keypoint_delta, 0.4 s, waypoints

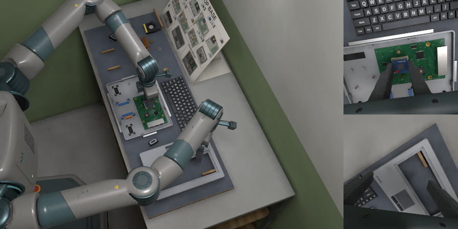R 144 1540 703, 0 100 0, -35 0 -94, 128. L -79 1620 937, -1 100 0, 34 1 -94, 34. Base. Camera 2510, 1 88 48, 100 -1 0

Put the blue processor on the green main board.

R500500500 L500508500490501532512501469 B500500500
